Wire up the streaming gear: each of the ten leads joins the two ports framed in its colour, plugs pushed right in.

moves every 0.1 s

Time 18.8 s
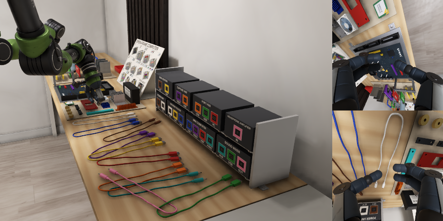C522 R432610558505598518440489579021t500480630i512519631m488519631e410545473 L372595631525595519403523510026t500522630i512479630m488479630e340550536

B548544440
B545541444
B541538448
B536534453
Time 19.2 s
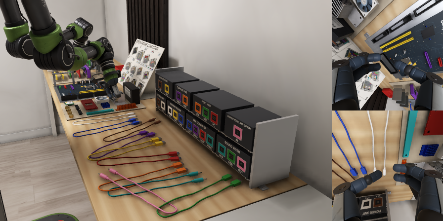C522 R448611570508598517454489588021t500480630i512519631m488519631e414545490 L402595652527595514406523526026t500522630i512479630m488479630e355550564

B532530460
R499499498 B526525467
B520519474
B514514481
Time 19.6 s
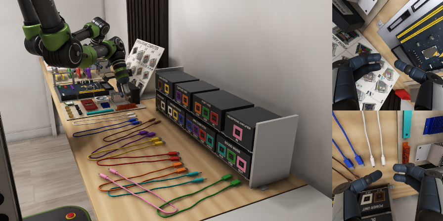C522 R459611575509598516462489592021t500480630i512519631m488519631e417546500 L420595661529595512409523534026t500522630i512479630m488479630e366550579

B508508489
hold
hold
hold
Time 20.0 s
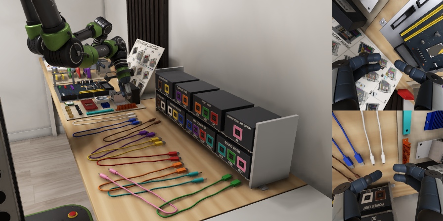C522 R460610575510598516463489592021t500480630i512519631m488519631e418546502 L422595661529595512409523536026t500522630i512479630m488479630e368550582

hold
hold
hold
hold
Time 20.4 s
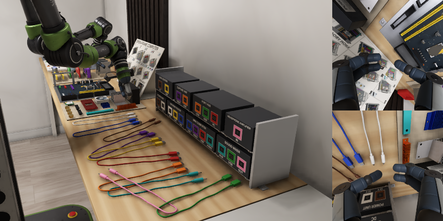C522 R460611575510598516463489592021t500480630i512519631m488519631e418545502 L423595662529595511409523535026t500522630i512479630m488479630e369550582

R501504498499500500500
R502509497498500501500
R503517497496501502500
R504524499494501502500
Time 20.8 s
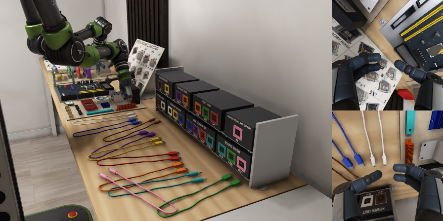C522 R461613575509599513463491593021t500480630i512519631m488519631e419545504 L422595661529595512409523536026t500522630i512479630m488479630e368550582

R504529500492502503500
R502531500492502503500
R501530499493501503500
R500528498
